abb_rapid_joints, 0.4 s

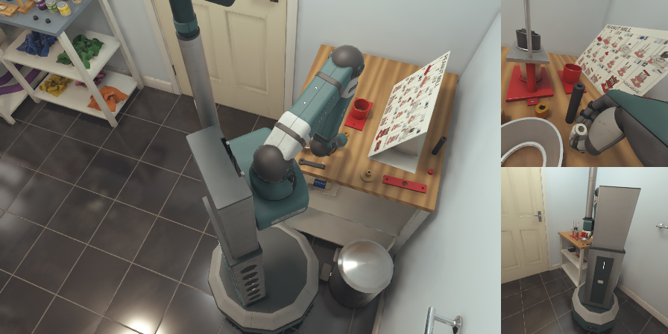R joints -25 60 135 -59 37, 412 198 802, 3 41 -91, 100 -6 0, 24, tips 15 25 125, 24 63 126, 6 64 126. Torso joints 718. Base. Camera -174 -508 2125, 16 49 -86, 92 -40 -6
MoveAbsJ [-24.8,60.2,135.1,-58.6,36.5], vmax, fine, tool0;
g_MoveTo 23.6;
Set_thumb [15.1,25.0,124.9];
Set_index [23.8,62.8,126.0];
Set_middle [6.2,64.4,126.0];
Set_torso [718.4];
Set_base [0.0,0.0,0.0];

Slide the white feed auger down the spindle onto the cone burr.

MoveAbsJ [-24.7,60.3,135.1,-58.6,36.5], vmax, fine, tool0;
g_MoveTo 5.5;
Set_thumb [17.1,48.4,117.7];
Set_index [22.7,51.7,122.6];
Set_middle [6.3,57.0,121.7];
